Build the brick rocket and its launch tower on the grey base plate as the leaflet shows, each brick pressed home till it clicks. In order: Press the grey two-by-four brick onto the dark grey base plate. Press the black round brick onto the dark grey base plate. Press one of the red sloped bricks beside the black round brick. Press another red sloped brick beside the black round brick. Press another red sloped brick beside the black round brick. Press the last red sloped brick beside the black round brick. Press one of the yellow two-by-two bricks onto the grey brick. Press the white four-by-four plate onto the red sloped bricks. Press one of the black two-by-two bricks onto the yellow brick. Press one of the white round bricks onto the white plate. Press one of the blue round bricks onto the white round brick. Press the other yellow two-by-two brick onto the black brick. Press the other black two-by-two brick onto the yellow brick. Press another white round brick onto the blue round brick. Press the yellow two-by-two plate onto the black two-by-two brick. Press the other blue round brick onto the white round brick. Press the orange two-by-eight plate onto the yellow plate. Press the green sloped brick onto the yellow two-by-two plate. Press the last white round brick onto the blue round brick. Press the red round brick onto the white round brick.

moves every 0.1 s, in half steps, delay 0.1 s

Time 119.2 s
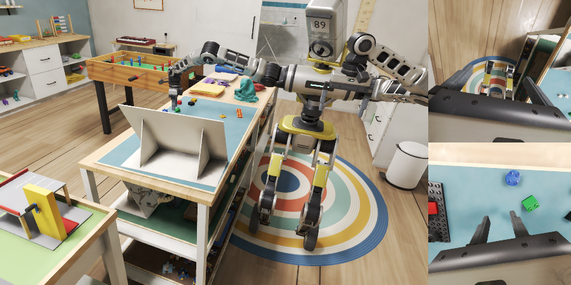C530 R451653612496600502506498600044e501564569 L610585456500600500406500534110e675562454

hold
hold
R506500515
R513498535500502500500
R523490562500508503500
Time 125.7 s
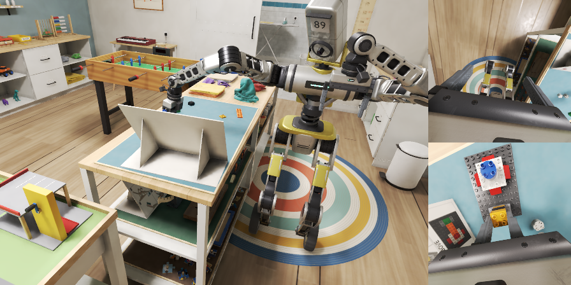C530 R454646552484598508544500590031e519559517 L610585456500600500406500534110e675562453

hold
hold
hold
R498500499
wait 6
R500502500
R500506500
R500510500
R500510500
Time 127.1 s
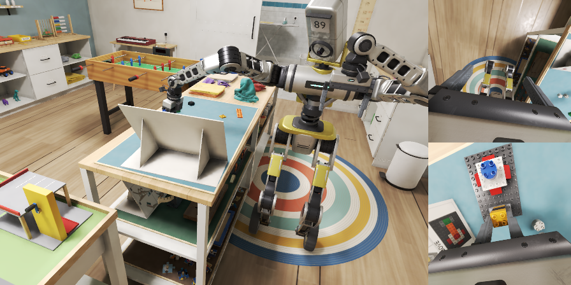C530 R454647552484598508544500590031e519559517 L610585456500600500406500534110e675562453

R500516500
R500520500
R499518502
R500512500500500497500
R500506500
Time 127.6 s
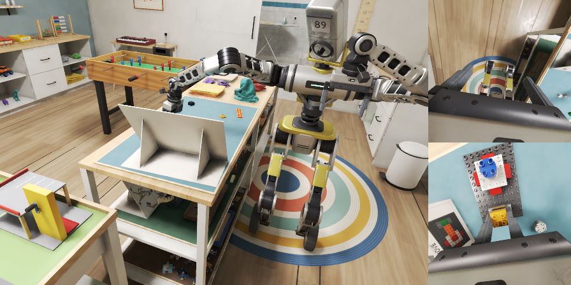C530 R454649552483598508544500590031e518560517 L611585456500600500406500534110e675562453

R500500500
hold
hold
R500500500500500500514
R500500500500500500513
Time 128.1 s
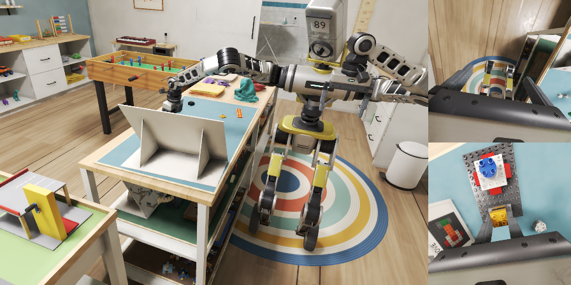C530 R454649552484598508544500590031e518560517 L610585456500600500406500534110e675562453

hold
hold
R500496500
R500480500
R501464506
R505460526
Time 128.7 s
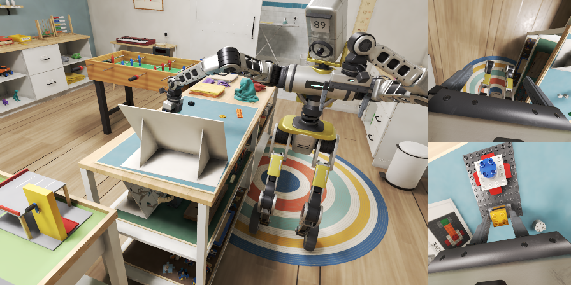C530 R454648552484598508544500590044e519559517 L610585456500600500406500534110e675562453

R509468557498502499500
R516486592497506498500
R519502617498508496500
R521510628496510495500
R521512631496512495500
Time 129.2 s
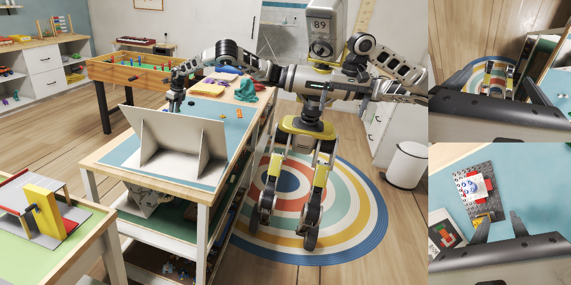C530 R457641570486599507547500588044e515554526 L610585456500600500406500534110e675562453

R522514634496514495500
R523514632496514495500
R523516632495514494500
R521516631496514495500
R523516632496514495500
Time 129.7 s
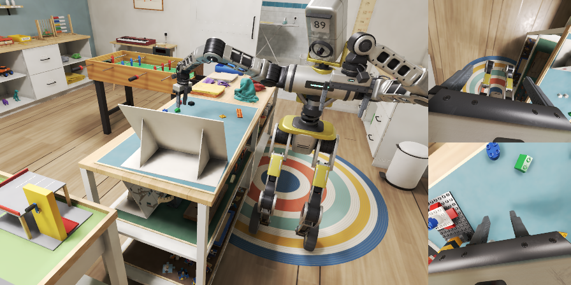C530 R463645606492600504557501582044e504558550 L610585456500600500406500534110e675562453

R523516632496514495500
R523518632496514495500
R521518631498512496500
R518518622498510496500
R517520610500508497500
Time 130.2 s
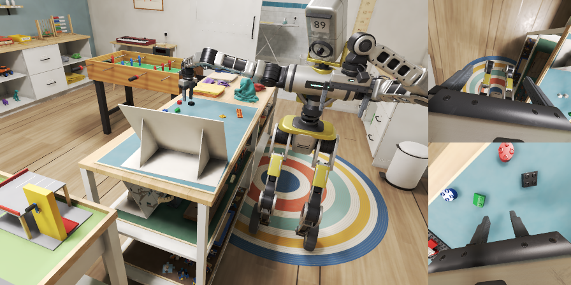C530 R469649641498600501567501574044e500574578 L610585456500600500406500534110e675562453

R514526591501506498500
R511528568500504500500
R505528539
R501526518
R496514505
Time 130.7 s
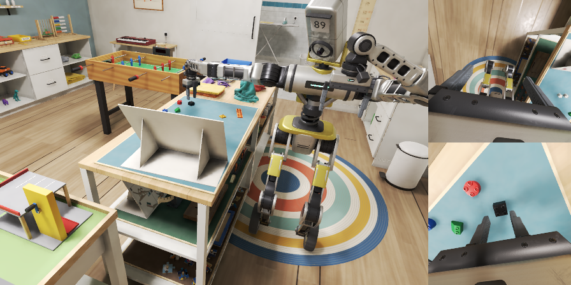C530 R473656662501600500571500571044e508592600 L610585456500600500406500534110e675562453

R499504502
hold
hold
hold
R500512500
